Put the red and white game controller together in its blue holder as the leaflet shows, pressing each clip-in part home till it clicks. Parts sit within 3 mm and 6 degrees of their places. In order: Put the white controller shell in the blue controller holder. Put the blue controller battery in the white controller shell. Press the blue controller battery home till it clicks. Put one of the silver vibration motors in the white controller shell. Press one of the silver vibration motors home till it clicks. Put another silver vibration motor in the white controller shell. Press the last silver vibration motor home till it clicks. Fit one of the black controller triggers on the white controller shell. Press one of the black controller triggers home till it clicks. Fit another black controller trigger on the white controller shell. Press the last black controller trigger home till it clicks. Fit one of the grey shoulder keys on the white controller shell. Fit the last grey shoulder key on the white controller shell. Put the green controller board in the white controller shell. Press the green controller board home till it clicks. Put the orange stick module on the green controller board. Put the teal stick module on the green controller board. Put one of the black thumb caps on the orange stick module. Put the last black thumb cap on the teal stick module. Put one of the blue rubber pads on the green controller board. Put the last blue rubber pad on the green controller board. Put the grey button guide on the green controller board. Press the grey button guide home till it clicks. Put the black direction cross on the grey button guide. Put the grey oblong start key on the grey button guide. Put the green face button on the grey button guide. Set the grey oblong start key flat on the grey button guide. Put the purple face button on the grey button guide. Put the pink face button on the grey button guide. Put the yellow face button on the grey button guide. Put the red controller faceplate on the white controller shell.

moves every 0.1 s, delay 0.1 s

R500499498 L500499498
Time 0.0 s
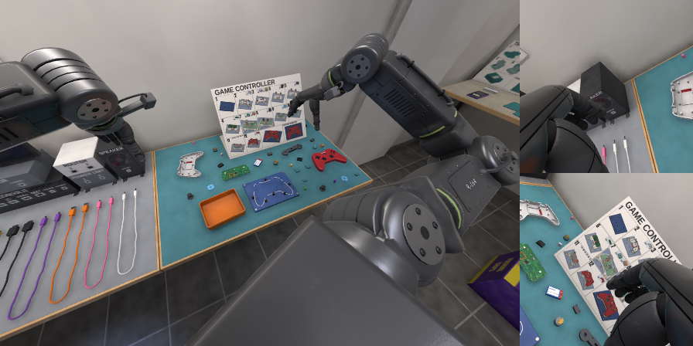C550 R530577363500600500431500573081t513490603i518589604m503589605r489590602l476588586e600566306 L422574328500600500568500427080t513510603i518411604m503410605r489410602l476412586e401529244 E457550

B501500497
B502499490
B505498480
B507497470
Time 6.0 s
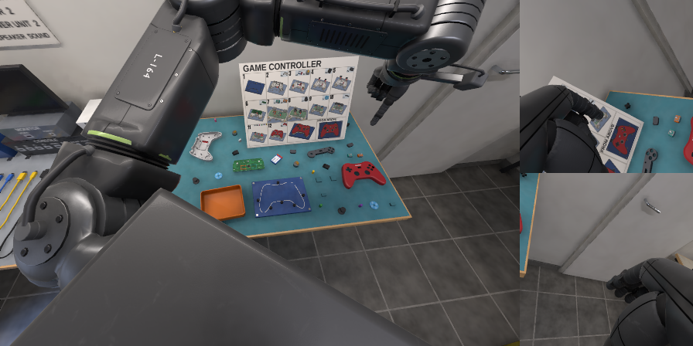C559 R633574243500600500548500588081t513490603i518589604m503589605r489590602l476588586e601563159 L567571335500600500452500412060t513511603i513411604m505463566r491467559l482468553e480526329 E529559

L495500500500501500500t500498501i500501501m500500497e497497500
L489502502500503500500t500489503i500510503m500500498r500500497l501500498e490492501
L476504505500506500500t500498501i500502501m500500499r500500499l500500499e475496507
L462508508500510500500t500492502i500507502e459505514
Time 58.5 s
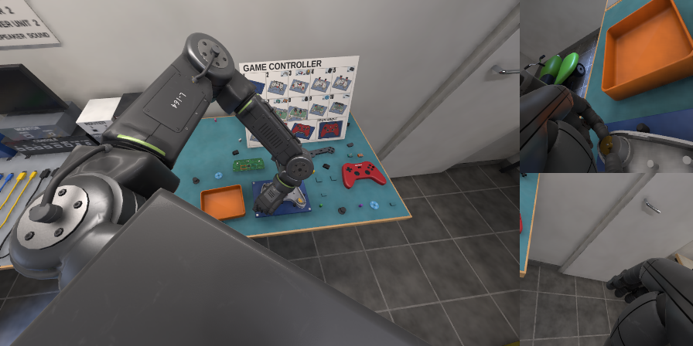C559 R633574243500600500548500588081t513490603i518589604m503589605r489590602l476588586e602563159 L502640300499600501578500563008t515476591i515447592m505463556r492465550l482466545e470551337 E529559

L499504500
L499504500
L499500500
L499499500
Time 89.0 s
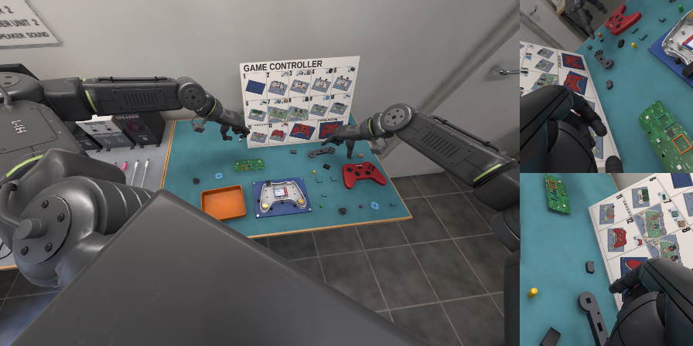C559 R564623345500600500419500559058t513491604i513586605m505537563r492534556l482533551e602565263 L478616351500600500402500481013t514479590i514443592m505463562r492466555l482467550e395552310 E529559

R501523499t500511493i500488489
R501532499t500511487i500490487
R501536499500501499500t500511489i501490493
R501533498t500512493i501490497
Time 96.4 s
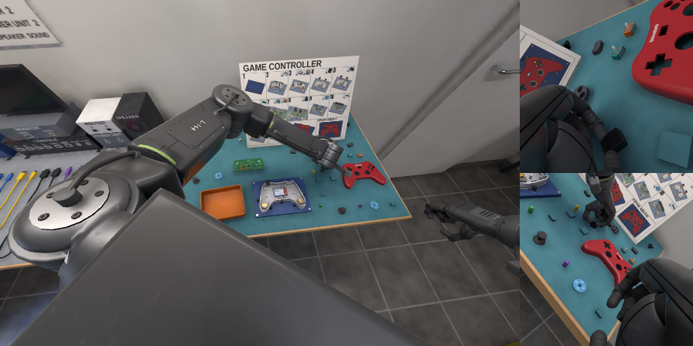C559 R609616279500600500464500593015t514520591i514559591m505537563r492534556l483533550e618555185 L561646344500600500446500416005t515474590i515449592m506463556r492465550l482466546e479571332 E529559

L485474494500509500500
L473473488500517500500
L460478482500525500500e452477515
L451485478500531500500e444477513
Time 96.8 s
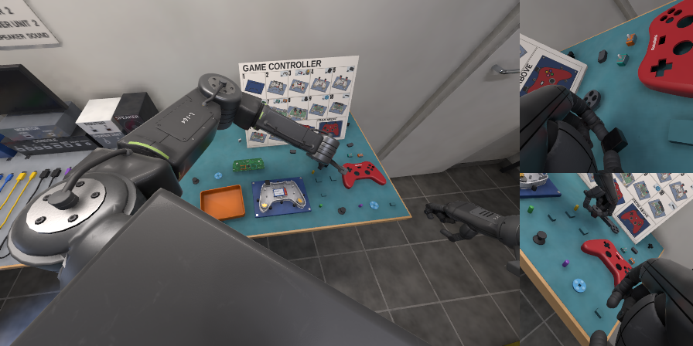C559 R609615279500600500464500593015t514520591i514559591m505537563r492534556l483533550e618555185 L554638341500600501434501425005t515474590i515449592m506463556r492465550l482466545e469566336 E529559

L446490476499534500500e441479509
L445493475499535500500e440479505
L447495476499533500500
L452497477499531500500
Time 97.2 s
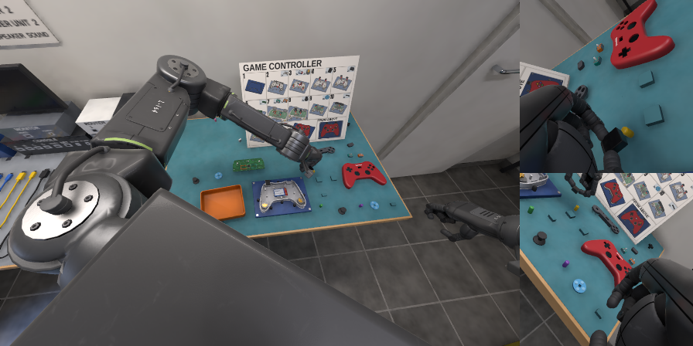C559 R609615279500600500464500593015t514520591i514559591m505537563r492534556l483533550e619555185 L537635333500600501410501455005t515474590i515449592m506463556r492465550l482466545e450559338 E529559

L458500480499527500500
L465503484499522500500
L474507488499516501500
L484509493499510501500
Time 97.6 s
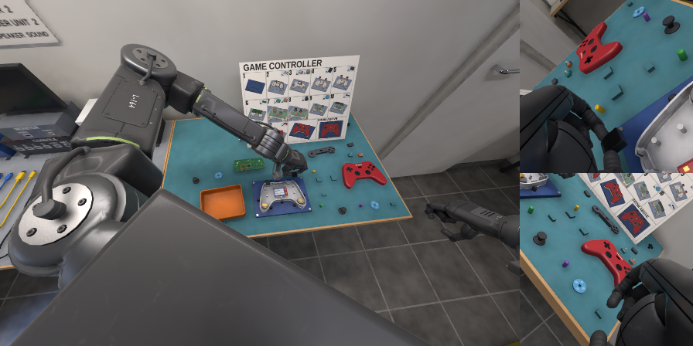C559 R609615279500600500464500593015t514520591i514559591m505537563r492534556l483533550e619555185 L526636328501600501402501481005t515474590i515449592m506463556r492465550l482466545e439555337 E529559

L492509496
L497505498500502500500
hold
hold
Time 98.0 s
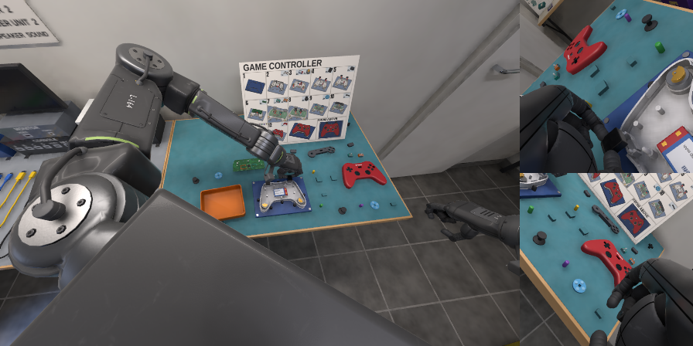C559 R609615279500600500464500593015t514520591i514559591m505537563r492534556l483533550e619555185 L524638327500600500401500485005t515474590i515449592m506463556r492465550l482466545e438555337 E529559

hold
L499501500
L499502501
L499504501
L499505500
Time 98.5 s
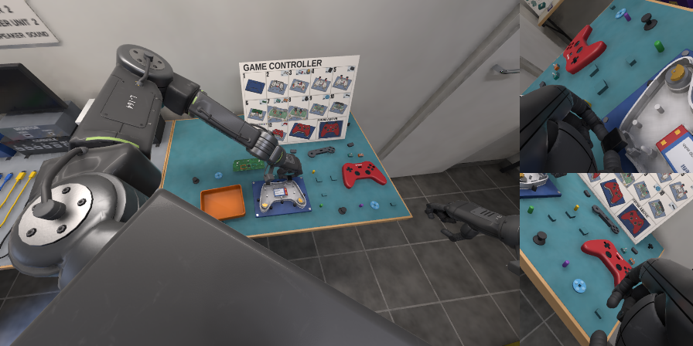C559 R609615279500600500464500593015t514520591i514559591m505537563r492534556l483533550e619555185 L524639327500600500401500485005t515474590i515449592m506463556r492465550l482466545e438555337 E529559

L499505500
hold
hold
hold
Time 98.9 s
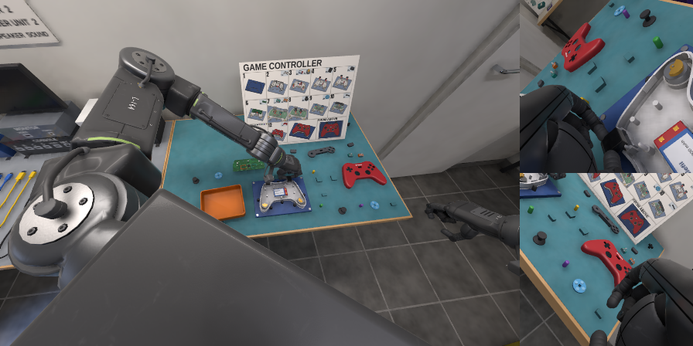C559 R609615279500600500464500593015t514520591i514559591m505537563r492534556l483533550e619555185 L524640327500600500401500485005t515474590i515449592m506463556r492465550l482466545e438556337 E529559

L499499499
hold
L499500499
L499502500
L499504500500501500500
L499505499
L499505499
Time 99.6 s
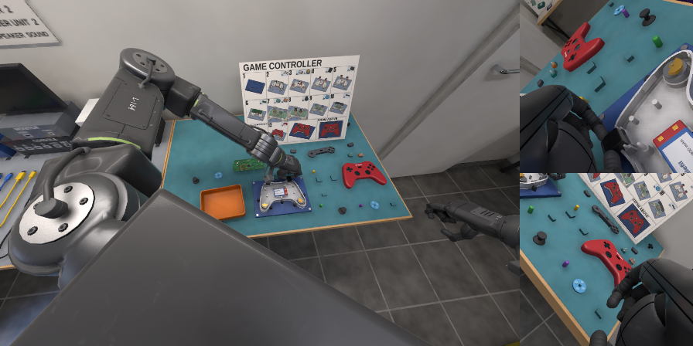C559 R609615279500600500464500593015t514520591i514559591m505537563r492534556l483533550e619555185 L524641327500600500401500486005t515474590i515449592m506463556r492465550l482466545e438557337 E529559

L499504498
L499503498
hold
hold
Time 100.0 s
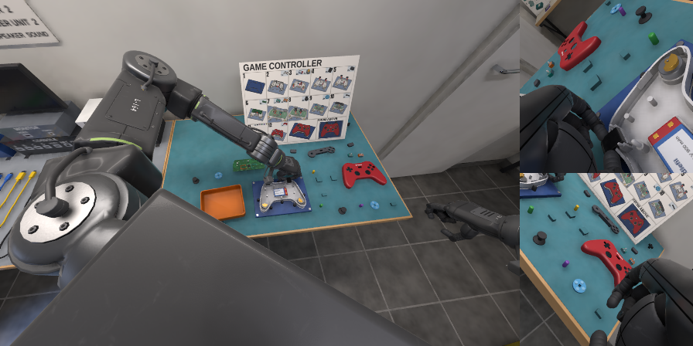C559 R609615279500600500464500593015t514520591i514559591m505537563r492534556l483533550e619555185 L524642327500600500401500486005t515474590i515449592m506463556r492465550l482466545e439558337 E529559

hold
Lt500499500
Li500501500
L499499500t500501500i500499500
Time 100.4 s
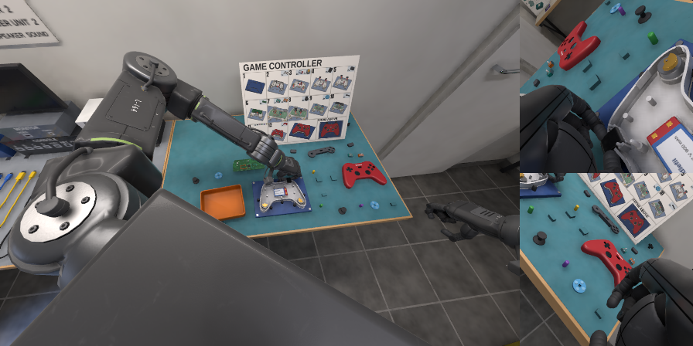C559 R609615279500600500464500593015t514520591i514559591m505537563r492534556l483533550e619555185 L524642327500600500401500486005t515474590i515449592m506463556r492465550l482466545e438558337 E529559

Lt500502500
Lt500502500i500498500
Lt500503500i500497500
Lt500503500i500496500
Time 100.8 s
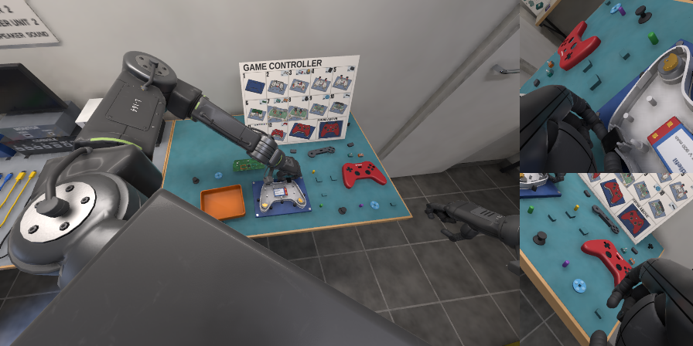C559 R609615279500600500464500593015t514520591i514559591m505537563r492534556l483533550e619555185 L524642327500600500401500486008t515476590i515447592m505463556r492465550l482466545e438558337 E529559

Lt500502500i499496500m500500503r500500502l500500501
Lm500500504r500501504l500501503
Lm500500505
Ll500500503
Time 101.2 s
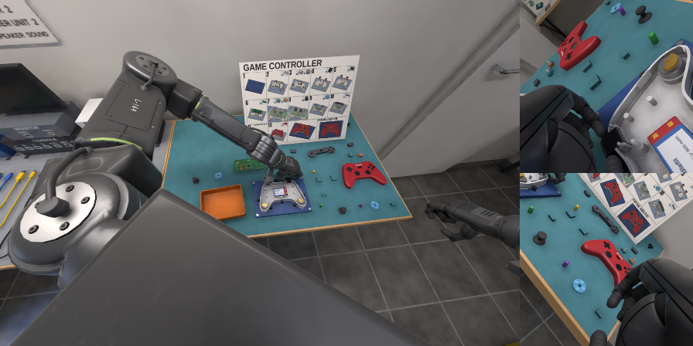C559 R609615279500600500464500593015t514520591i514559591m505537563r492534556l483533550e619555185 L524642327500600500401500486013t514479590i514443592m505463559r492466553l482467547e438558337 E529559

L499499499m500500502r500500502l500500502
L499498499m500500501
L499495499
L500493499m500500501
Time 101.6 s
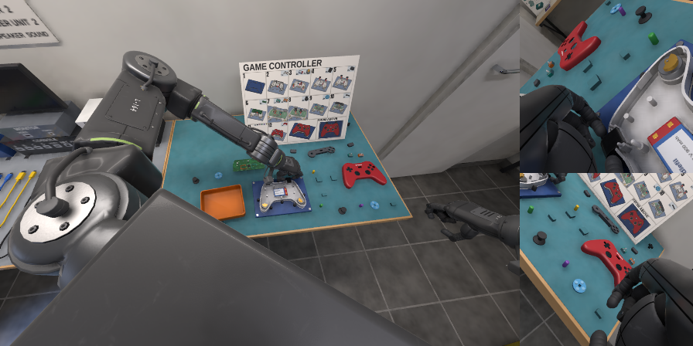C559 R609615279500600500464500593015t514520591i514559591m505537563r492534556l483533550e619555185 L524642327500600500401500486013t514479590i514443592m505463562r492466555l482467550e438558337 E529559

L503491498
L506491496e507492502
L508494495
L509499495
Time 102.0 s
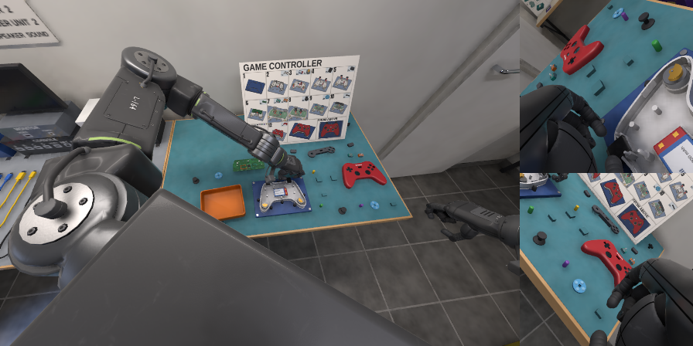C559 R609615279500600500464500593015t514520591i514559591m505537563r492534556l483533550e619555185 L525639326500600500401500486013t514479590i514443592m505463562r492466555l482467550e440556337 E529559

L506503496
L503505497
L500506499
L499505499t500500501
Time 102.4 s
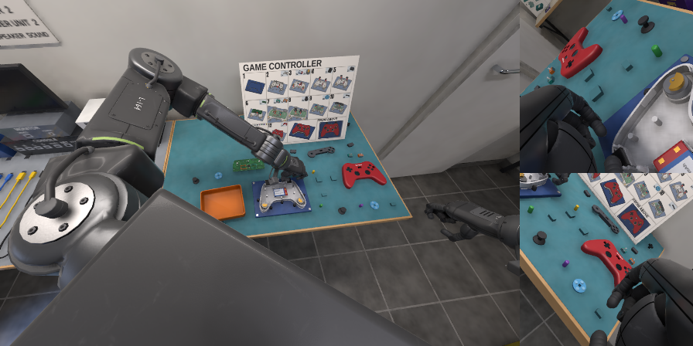C559 R609615279500600500464500593015t514520591i514559591m505537563r492534556l483533550e619555185 L527641325500600500401500486013t514478589i514443592m505463562r492466555l482467550e442557338 E529559

L499504499
hold
hold
Lt501501502
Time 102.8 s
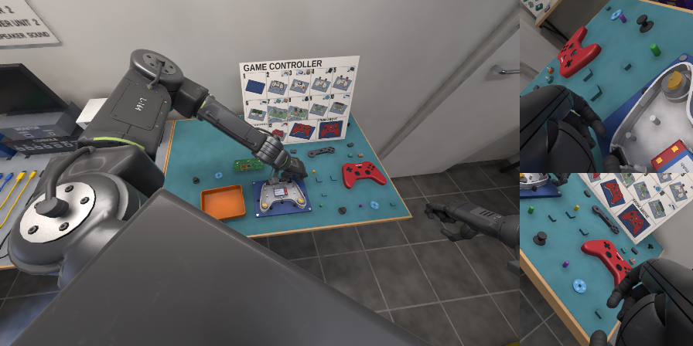C559 R609615279500600500464500593015t514520591i514559591m505537563r492534556l483533550e619555186 L527641325500600500401500486012t513478589i514443592m505463562r492466555l482467550e442558338 E529559

hold
L499500500t502501503
L499496500500499500500
L499489502500497500500t502502503
L500482506500493499500
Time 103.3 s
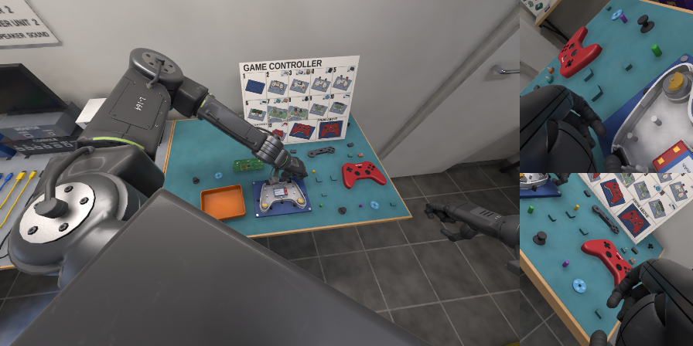C559 R609615279500600500464500593015t514520591i514559591m505537563r492534556l483533550e619555185 L527640325500600500401500485013t515478592i514443592m505463562r492466555l482467550e442557338 E529559

L501481514500483499500t501501500
L501485523500473500500t499499499e497504499
L503492532500464500500t499499498e501509500
L504497538500459500500e509514500
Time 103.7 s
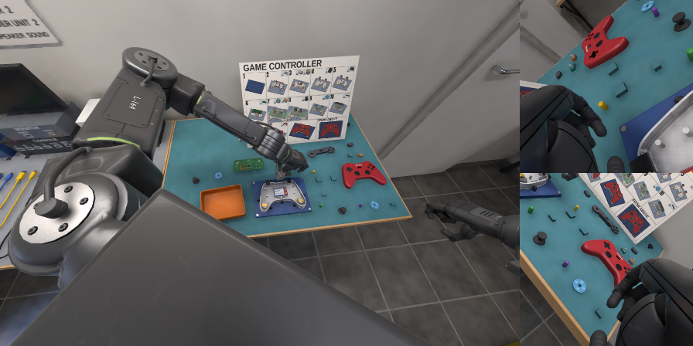C559 R609615279500600500464500593015t514520591i514559591m505537563r492534556l483533550e619555186 L528635332500600500408500461013t515479591i514443592m505463562r492466555l482467550e440557337 E529559

L504500540501456500500e514515501
L504501540501455500500e521515501
L504502540501454500500e525514501
L504501540501455500500e528512501
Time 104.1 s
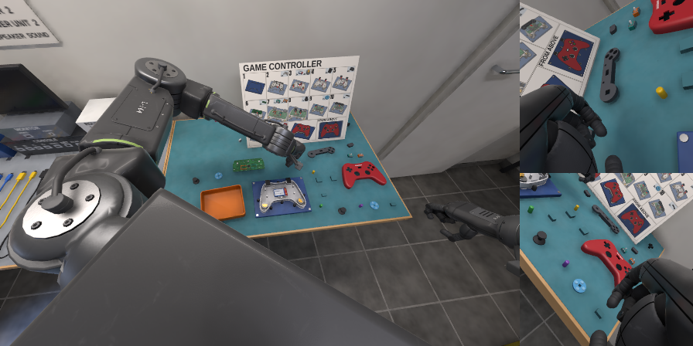C559 R609616279500600500464500593015t514520591i514559591m505537563r492534556l483533550e619555185 L529636345500600499439499421013t514478590i514443592m505463562r492466555l482467550e445562338 E529559

L504502537501457500500e530512500
L503503534501461500500e530508500
L503505528501468500500e529505499
L502507522501475500500e526500499
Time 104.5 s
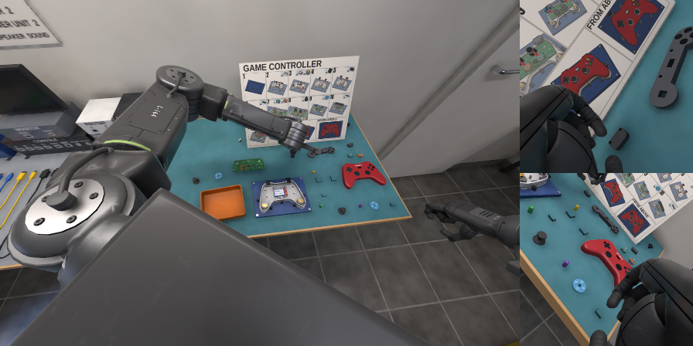C559 R609615279500600500464500593015t514520591i514559591m505537563r492534556l483533550e618555185 L531636357500600499479499402013t514478590i514443592m505463562r492466555l482467550e455565338 E529559

L501509514501483500500e522498499
L500509509501490500500e517495500
L499506504501495500500
hold
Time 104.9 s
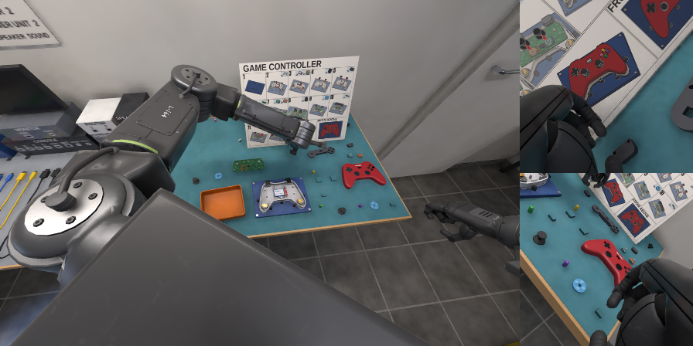C559 R609615279500600500464500593015t514520591i514559591m505537563r492534556l483533550e618555185 L531639361500600500495500400013t514478590i514443592m505463562r492466555l482467550e460563338 E529559

hold
hold
L499503500t500502500i500498499
L499508500500499500500
L499513500i500499500
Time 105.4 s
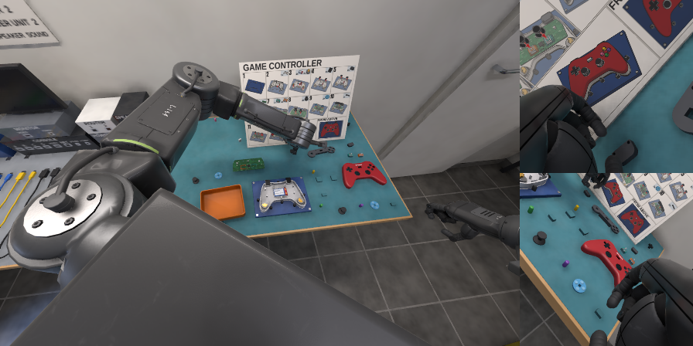C559 R609615279500600500464500593015t514520591i514559591m505537563r492534556l483533550e618555185 L531640361500600500495500400014t514479590i514442591m505463562r492466555l482467550e461564337 E529559

L499516500
L499514500
L499510500
hold
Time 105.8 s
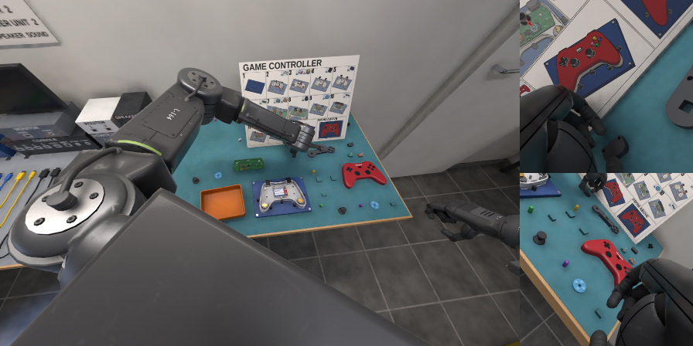C559 R609615279500600500464500593015t514520591i514559591m505537563r492534556l483533550e618555185 L532645361500600500496500400015t514480590i514441592m505463562r492466555l482467550e462567337 E529559

L499502499
hold
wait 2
Lt500495500i500505500
L499500500
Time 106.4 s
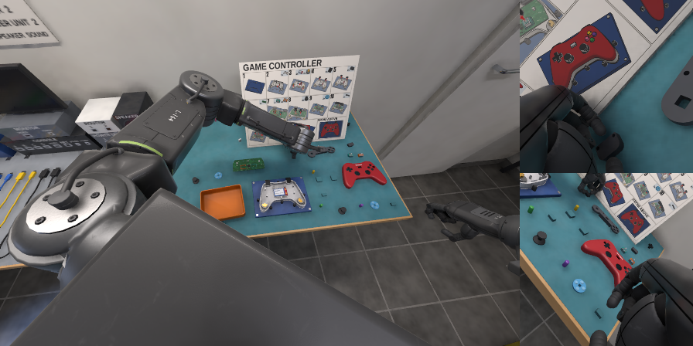C559 R609615279500600500464500593015t514520591i514559591m505537563r492534556l483533550e618555185 L532646361500600500496500400015t514480590i514442592m505463562r492466555l482467550e462567337 E529559

L499501500i501505500
Lt500498500i501505500
L498501499500501500500i501505500
Lt500498500i500505500
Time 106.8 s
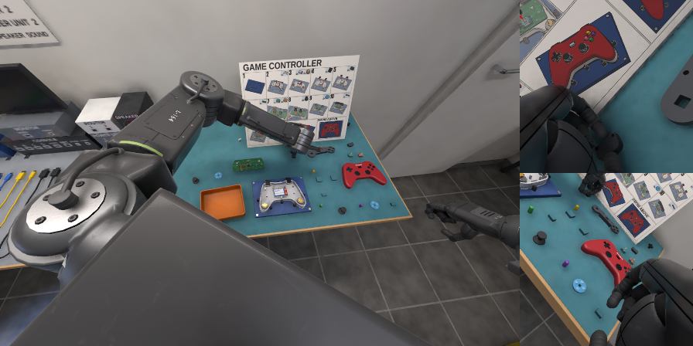C559 R609615279500600500464500593015t514520591i514559591m505537563r492534556l483533550e618555185 L532646361500600500496500400007t514475591i515448592m505463562r492466555l482467550e462567337 E529559

Lt500499500i500501500
Lt500499499i500502499m500500499
Lt501497498i501504498m500500497r500500498l501500498
hold
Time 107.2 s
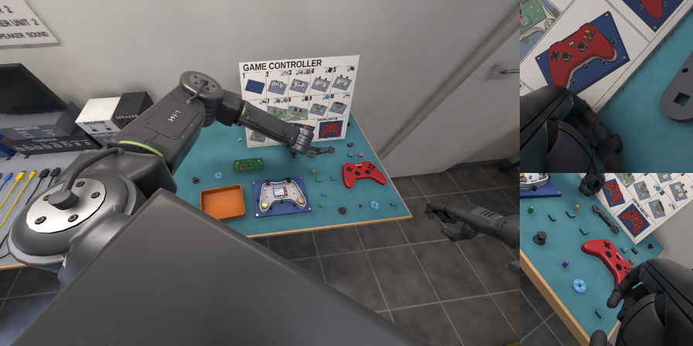C559 R609615279500600500464500593015t514520591i514559591m505537563r492534556l483533550e618555185 L531646361500600500495500400005t515475590i515451592m506463561r492466554l482467549e462567337 E529559

Lt501496499i501505498m500500497r500500497
Lt500496499m500500497l500500498
Lr500500498l500500498
Lm500500497r500500498l500500498
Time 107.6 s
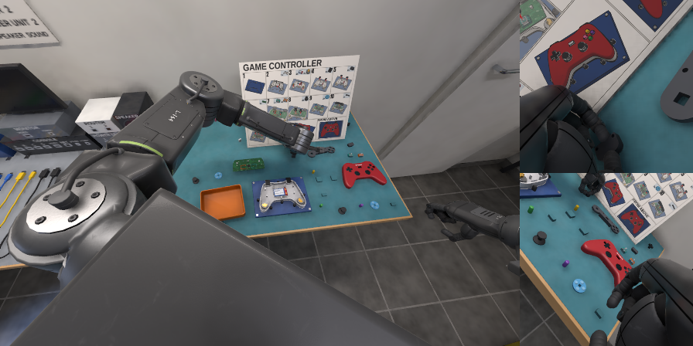C559 R609615279500600500464500593015t514520591i514559591m505537563r492534556l483533550e618555185 L531646361500600500495500400005t515474590i515451592m506463558r492466552l482467547e462567337 E529559

L499498500
L499494500m500500498r500500498l500499498
L499487499500502499500
L497478497500505499500
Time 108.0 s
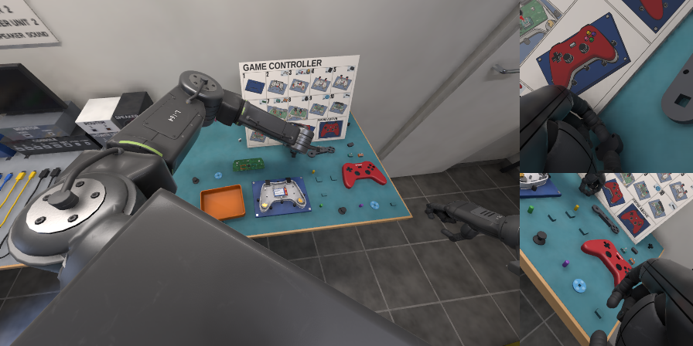C559 R609615279500600500464500593015t514520591i514559591m505537563r492534556l483533550e618555185 L531645361500600500495500400005t515474590i515451592m506463555r492466550l482466545e462567337 E529559

L494474493500513500500m500499499r500499499l500499499e483481504
L490475488500525500500e473478504
L488481483500536500500e464478503
L485489479500544500500e459482501
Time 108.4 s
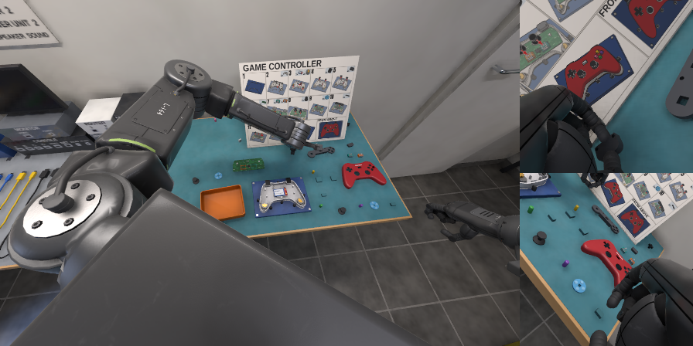C559 R609615279500600500464500593015t514520591i514559591m505537563r492534556l483533550e618555185 L529637358500600500472500404005t515474590i515451592m506462554r492466549l482466544e454560338 E529559

Re501499502 L484494477500548500500r499499499e458485499
R499499500 L483496476500550500500e462484497
Re501497502 L483497475499550500500
L482498475499550500500e471485496
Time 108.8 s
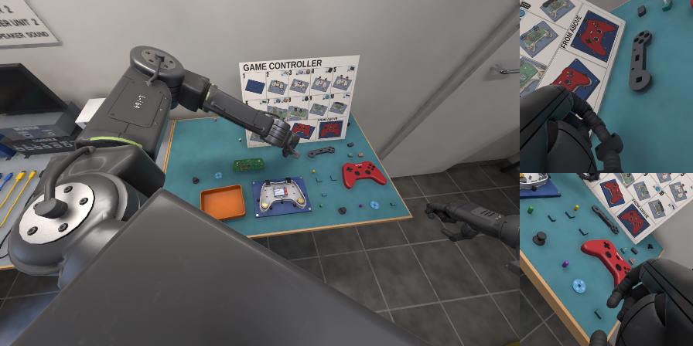C559 R609615279500600500464500593015t514520591i514559591m505537563r492534556l483533550e619555185 L525635351499600501426500433005t515474590i515451592m506462554r491465548l482465544e441554338 E529559

Re502497502 L483497476499550500500e475487495
Re501499501 L483498476499550499500e482487496
L485498478499547499500e495479498
L487497481500543498500e494491498
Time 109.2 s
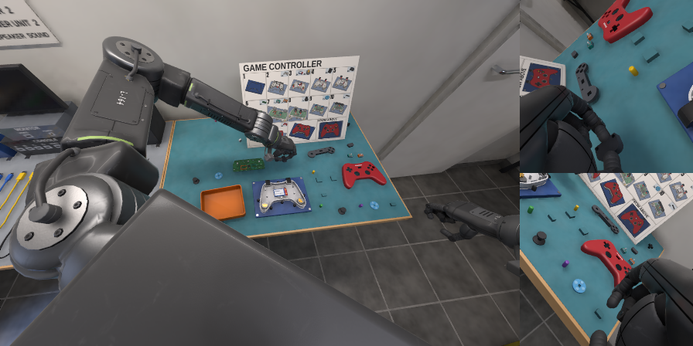C559 R609615279500600500464500593015t514520591i514559591m505537563r492534556l483533550e619555186 L519636342498600500401498484005t514474590i515451592m506462554r491465548l482465544e435550336 E529559

L488497483500540498500e489508497
L488496481500542499500e486523496
L486496478499546499500e487526496
L484497476499549499500e496524498
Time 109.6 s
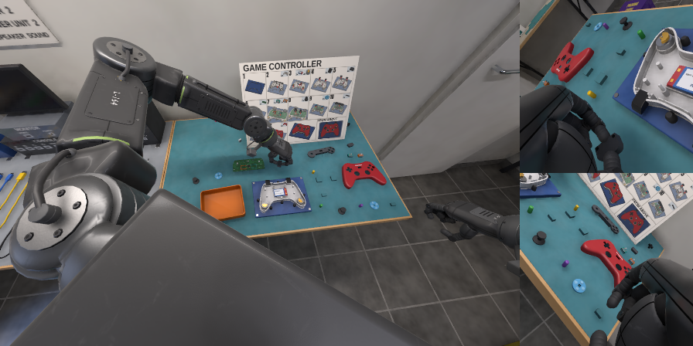C559 R609615279500600500464500593015t514520591i514559591m505537563r492534556l483533550e619555185 L515635337499600502405498530005t515474590i515451592m506462554r491465548l482465544e430554335 E529559

L484497475498551499500e503518500
L484497475498551499500e509513502
L485497475499551500500e515508504
L485498477499548500500e519505505
